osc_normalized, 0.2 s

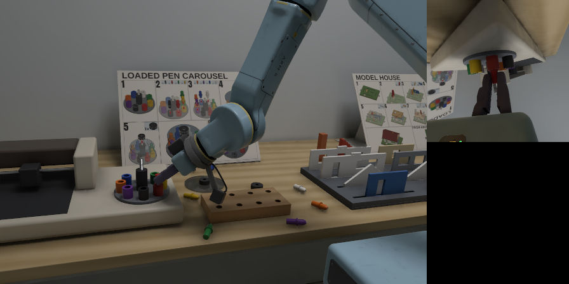R 406 452 92, 38 67 -64, -87 48 -1, 10. Camera -221 527 358, 92 -27 -29, -27 -96 4

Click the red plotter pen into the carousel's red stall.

[0.001, 0.004, 0.038, 0.000, 0.000, 0.000, 1.00]
